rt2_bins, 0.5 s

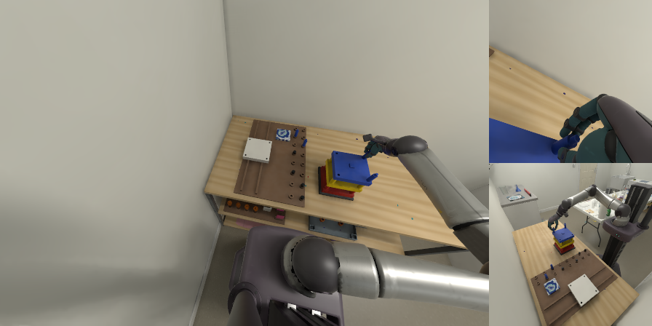R 562 -289 211, 9 -3 -100, 96 -26 10, 11, tips 15 32 124, 24 58 125, 6 59 126, -10 43 56, -22 41 51. Base. Camera 10 166 804, 54 12 -83, 21 -98 0

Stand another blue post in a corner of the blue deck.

0 128 128 128 128 128 128 173 128 119 129 128 138 129 128 139 129 128 127 131 128 127 130 128 128 128
